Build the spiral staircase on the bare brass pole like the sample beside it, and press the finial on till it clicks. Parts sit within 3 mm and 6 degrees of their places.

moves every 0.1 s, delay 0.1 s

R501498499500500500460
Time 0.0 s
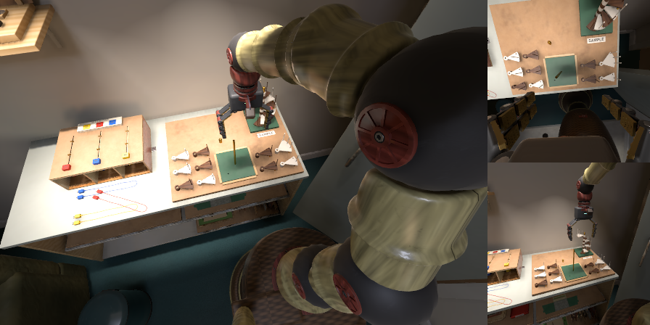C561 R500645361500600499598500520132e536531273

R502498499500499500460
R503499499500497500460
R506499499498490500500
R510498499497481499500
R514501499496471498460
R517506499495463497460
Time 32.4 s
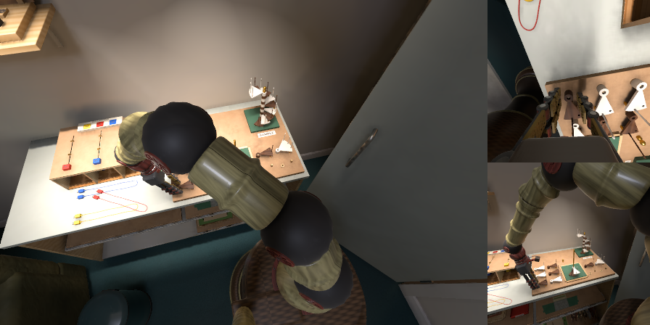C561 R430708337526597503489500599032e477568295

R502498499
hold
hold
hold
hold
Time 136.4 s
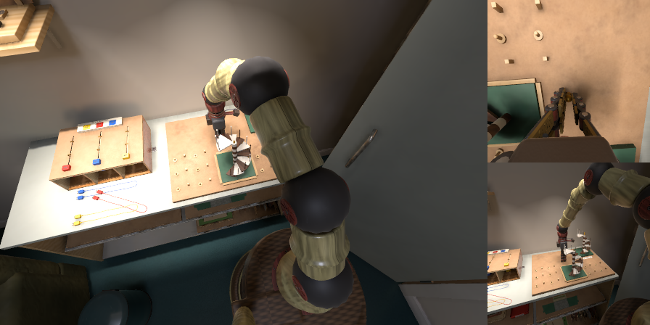C561 R472709399500600500478500597013e508570325

R501454499
R501446499
R501441500
R502441499
R504441495
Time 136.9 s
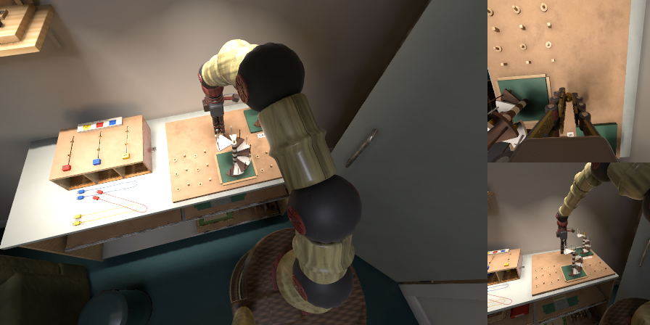C561 R472683399500600501478499597013e513558316

R507441489
R514443477
R520448466
R526459456500500500500
R529471452
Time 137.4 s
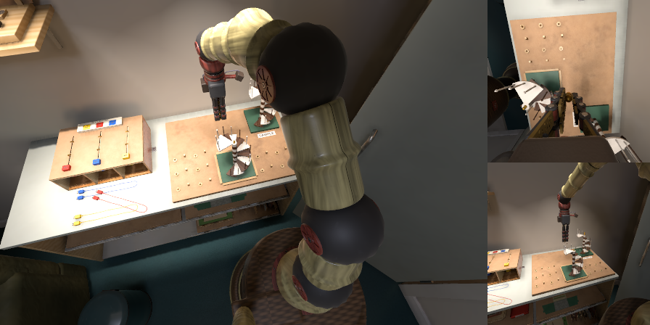C561 R478655388500600501478499597013e522542297

R528485453
R525495458
R518500469
R512501480
R506504490
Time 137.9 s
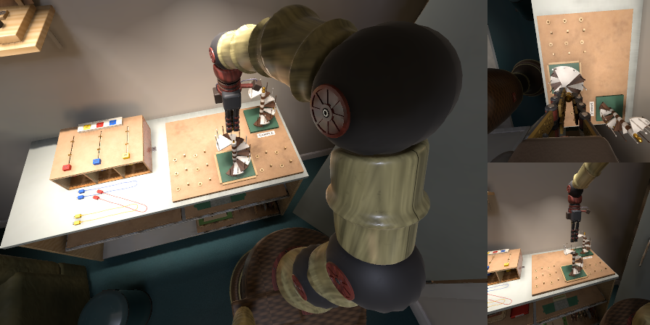C561 R489650368500600501478499597013e530535282

R503506496
hold
hold
hold
R502498498
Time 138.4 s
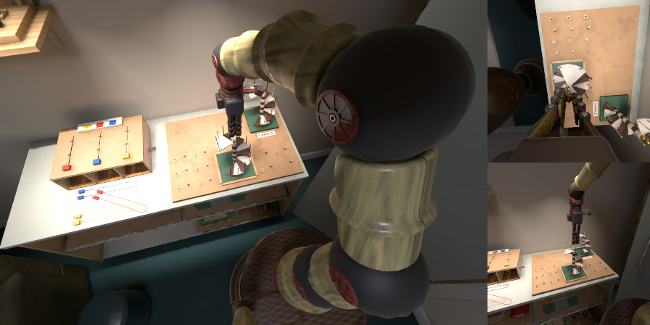C561 R490652366500600500478500597013e531535281

hold
hold
hold
hold
hold
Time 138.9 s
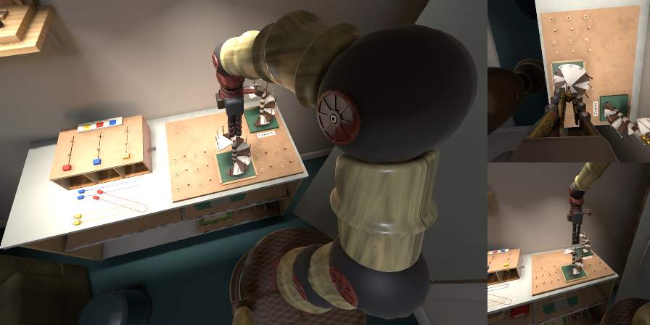C561 R491652366500600500478500597013e531535281

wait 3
R501501499
R501504499
R500510500
R500513500501500500500
R500514500
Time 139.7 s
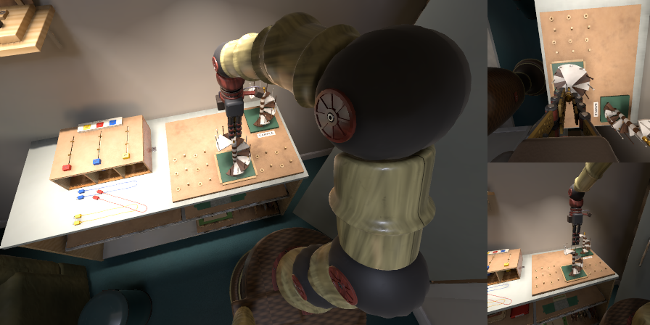C561 R490656367500600501478500597013e530536283

R501512499
R502509498
R502506499
R501503499
R501503499
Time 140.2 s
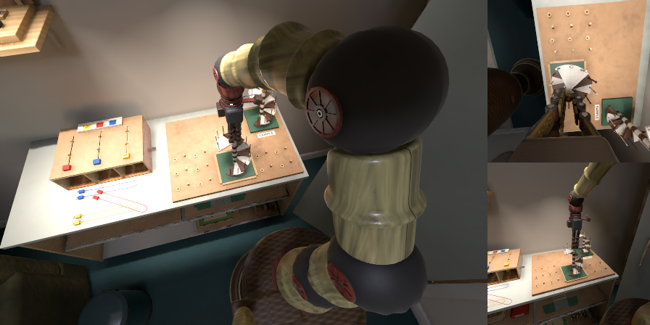C561 R490661367500600501478499597013e529537285

R501503499
R502503499
R502502499
R501502499
R501502499
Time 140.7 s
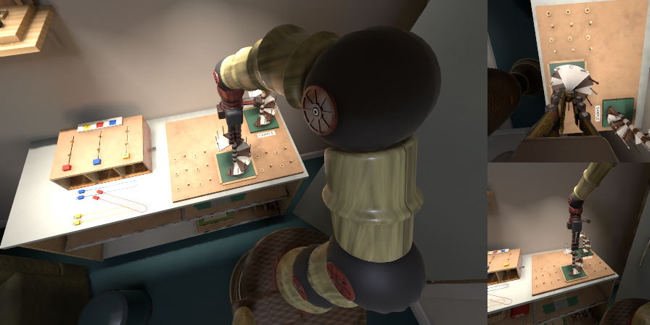C561 R490663367500600501478499597013e528538286

R501502499
hold
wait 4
R502501499
R502503499
R502506499
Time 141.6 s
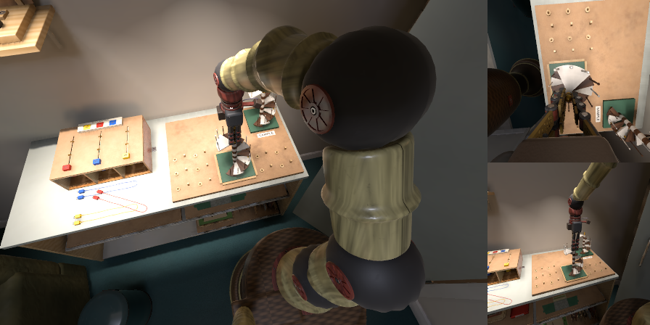C561 R490664367500600501478499597013e528538286

R501509499
R502512499
R502513499
R503513499
R503514499
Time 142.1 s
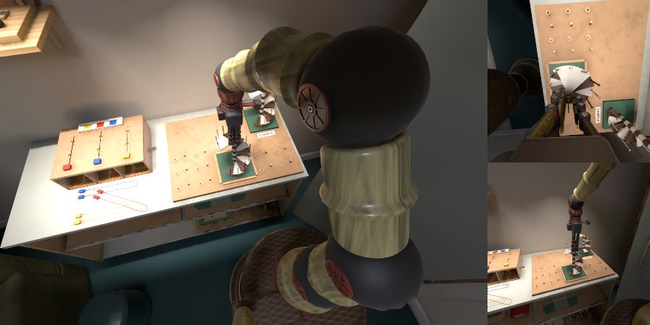C560 R489665368500600501477499597013e527539289

hold
hold
hold
R503507498
R503503498
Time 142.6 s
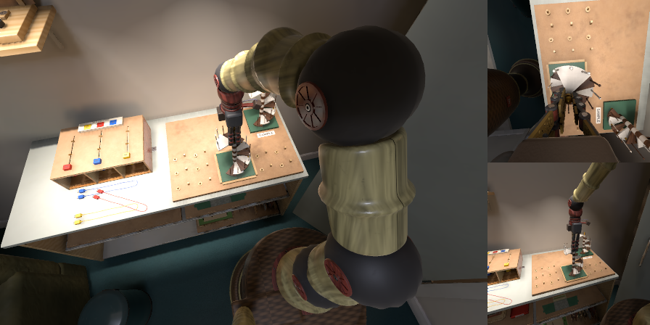C560 R490666368500600501477499597012e527539289

R503500498
R503498498
R503496498
R502495498
hold
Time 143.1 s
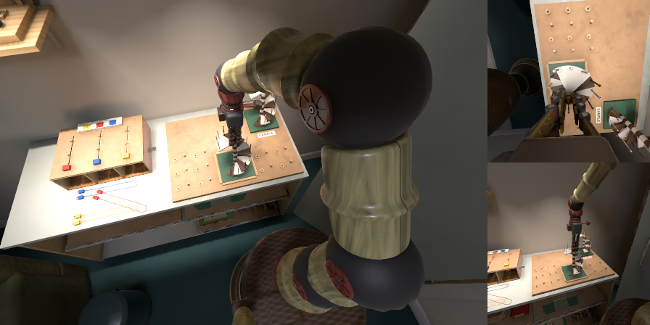C561 R490666366500600501478499597012e528538286

R501495499
hold
hold
hold
hold
hold
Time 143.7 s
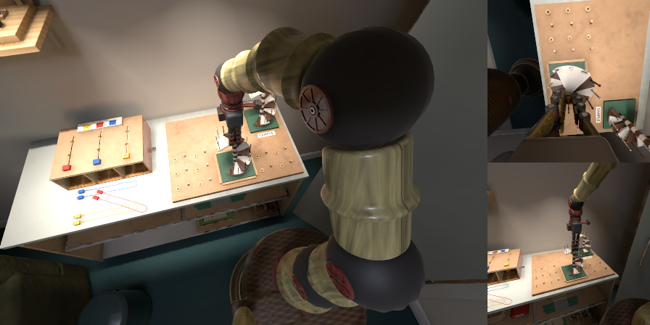C561 R490665367500600501478499597012e528538286

hold
R502499499
R502500499500500500514
R501500499
hold
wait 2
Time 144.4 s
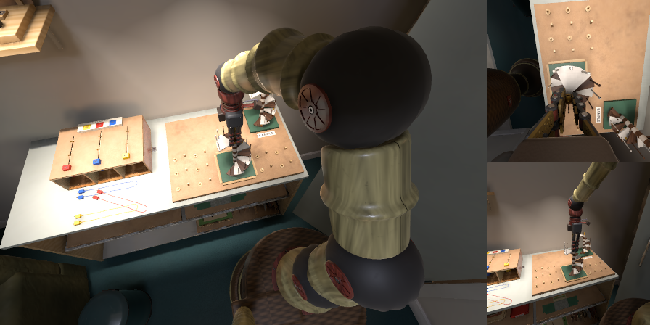C561 R490666367500600501478499597016e528538287

hold
hold
hold
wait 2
R502495499500500500540
R502490499500500500540
